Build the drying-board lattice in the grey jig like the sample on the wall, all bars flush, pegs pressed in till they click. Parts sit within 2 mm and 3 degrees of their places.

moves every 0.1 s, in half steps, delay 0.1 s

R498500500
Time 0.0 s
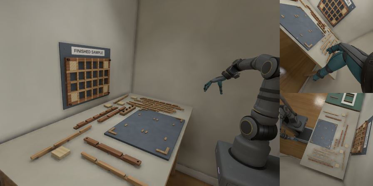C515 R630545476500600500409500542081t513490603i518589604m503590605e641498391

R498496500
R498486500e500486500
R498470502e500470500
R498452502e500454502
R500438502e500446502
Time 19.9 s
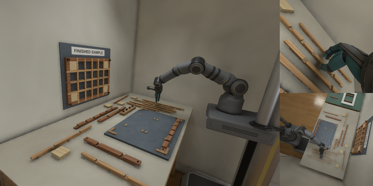C515 R547591539500600500539500592024t513521604i520558605m505558605e590505466

R496518529
R498512512
hold
R500502502
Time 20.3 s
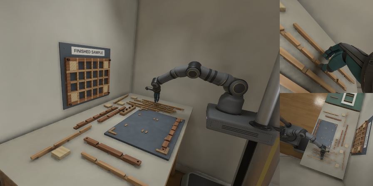C515 R547594544500600500546500589024t513521604i520558605m505558605e589512472

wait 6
R502500500
hold
hold
hold
R502520500498502500500t500501500i500498500m500499500
R502538500t500503500i500499500
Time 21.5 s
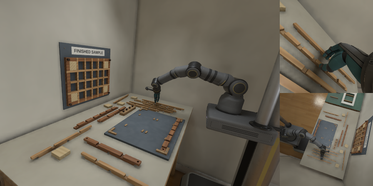C515 R547594544500600501545499589024t513521604i520558605m505558605e589512472

R502546500t500501500
R502538500t500504500i500496500m500496500
R500524500
Ri500496500m500496500
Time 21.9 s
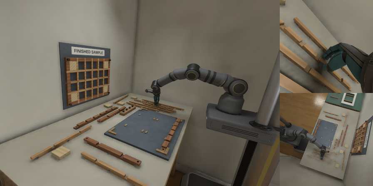C515 R547600544500600500546500589021t513523604i520556605m505556605e588516473

Rt500503500i500496500m500496500
Rt500503500i500496500
Rt500503500i500496500m500496500
Rt500503500i500495500m500496500
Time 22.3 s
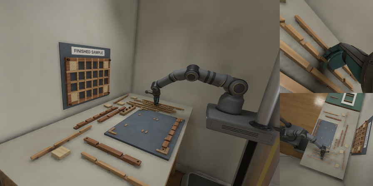C515 R547602544500600500546500589012t513527604i520551605m505551605e588517473

Rt500499500i500501500m500496500
Rt500503499i500498499m500500499
R502484500t501510497i499496498m500498498
R502458500t502517494i499492497m500495497
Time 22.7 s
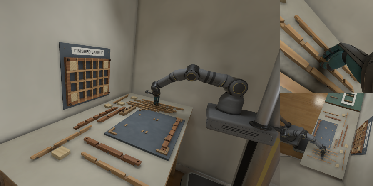C515 R547602544500600500546500589010t513527604i520550605m505549605e588517473

R498432488500494500500
R493418465500482500500t501514495i498492497m500494497
R487426437500470500500
R484448417500460500500
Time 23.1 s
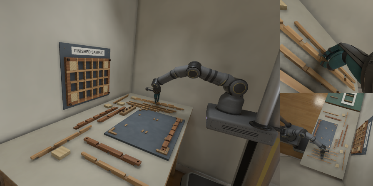C515 R547593542500600500543500590007t513529604i520549605m505550604e589510470

R483472407500454500500
R484490401500452500500
R482496400500450502500
R482498400500450502500
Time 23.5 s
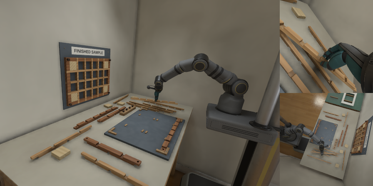C515 R544587528500600500521500598007t513529604i520549605m506549604e592499459

R482498400498450500500
R482500402498452500500
R482500402498452500500
R482500402498450500500
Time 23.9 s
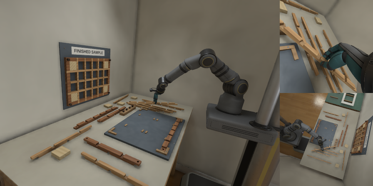C515 R541587512499600500493500600007t513529604i520549605m506549604e597492450

R482500400498450502500
R482500400500450502500
R482500400500450502500
R482498402498450500500
